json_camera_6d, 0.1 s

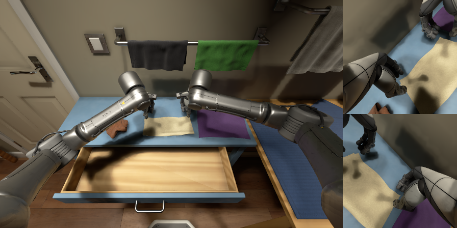R 77 -10 736, 5 81 59, -24 -56 79, 32, tips 15 26 134, 25 75 135, 7 75 135, -12 76 131. L -117 -3 729, -4 81 59, -20 57 -80, 34, tips 14 -26 134, 25 -76 135, 6 -76 135, -11 -77 131. Base. Head 0 47. Camera 1412, 0 -68 -73
{"right": {"position": [0.077, -0.010, 0.736], "rotation": [-0.970, 0.179, -0.166, -0.240, -0.564, 0.791], "gripper": 0.032, "thumb": [0.015, 0.026, 0.134], "index": [0.025, 0.075, 0.135], "middle": [0.007, 0.075, 0.135], "ring": [-0.012, 0.076, 0.131]}, "left": {"position": [-0.117, -0.003, 0.729], "rotation": [0.978, 0.153, -0.141, -0.204, 0.567, -0.798], "gripper": 0.034, "thumb": [0.014, -0.026, 0.134], "index": [0.025, -0.076, 0.135], "middle": [0.006, -0.076, 0.135], "ring": [-0.011, -0.077, 0.131]}, "base": [0.000, 0.000, 0.000], "head": [-0.001, 0.820]}

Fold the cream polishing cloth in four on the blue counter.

{"right": {"position": [0.078, -0.016, 0.727], "rotation": [-0.967, 0.183, -0.175, -0.251, -0.604, 0.756], "gripper": 0.038, "thumb": [0.014, 0.024, 0.134], "index": [0.025, 0.077, 0.135], "middle": [0.007, 0.077, 0.135], "ring": [-0.012, 0.077, 0.131]}, "left": {"position": [-0.118, -0.008, 0.719], "rotation": [0.977, 0.155, -0.146, -0.210, 0.608, -0.766], "gripper": 0.037, "thumb": [0.014, -0.024, 0.134], "index": [0.025, -0.076, 0.135], "middle": [0.006, -0.077, 0.135], "ring": [-0.011, -0.077, 0.131]}, "base": [0.000, 0.000, 0.000], "head": [-0.003, 0.821]}
